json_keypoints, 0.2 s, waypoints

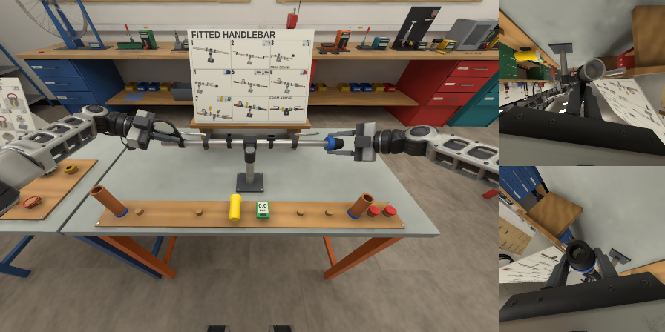R 567 -281 991, 54 70 -47, -66 0 -75, 47. L 563 236 1021, 11 -92 -38, 95 -1 30, 9. Base. Head 0 46. Camera 120 0 1344, 70 0 -72, 0 -100 0
{"right": {"points": [502.4, -364.3, 1047.9, 589.5, -281.0, 1016.5, 545.4, -280.7, 966.1]}, "left": {"points": [549.4, 346.0, 1067.0, 576.7, 236.0, 1025.1, 549.1, 236.2, 1016.4]}, "base": [0.0, 0.0, 0.000], "head": [-0.001, 0.802]}

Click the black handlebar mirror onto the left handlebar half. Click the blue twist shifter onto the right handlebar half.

{"right": {"points": [504.0, -332.3, 1049.7, 586.9, -248.9, 1012.4, 548.4, -248.7, 970.5]}, "left": {"points": [559.1, 320.0, 1069.5, 576.3, 210.0, 1023.6, 556.6, 210.2, 1020.2]}}
